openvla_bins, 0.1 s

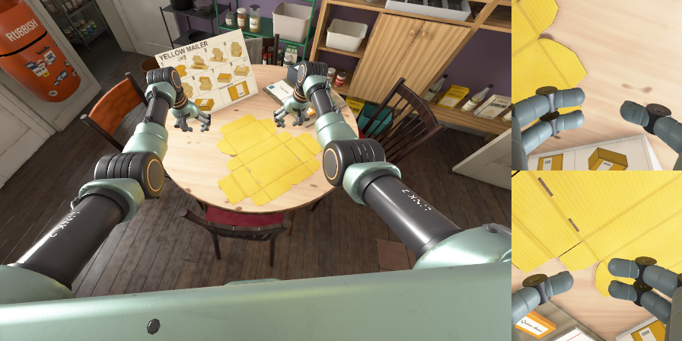R 122 -180 809, -18 43 88, -98 -1 -20, 30, tips 0 -30 130, 12 18 131, -12 18 131. L -221 -158 795, 16 41 90, -98 14 12, 31, tips 0 30 130, 12 -18 131, -12 -18 131. Base. Camera 1478, 0 -54 -84

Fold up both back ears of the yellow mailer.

128 128 128 128 128 128 48 128 129 128 128 128 128 128 128 128 128 128 128 128 128 128 48 128 127 128 128 128 128 128 128 128 128 128 128
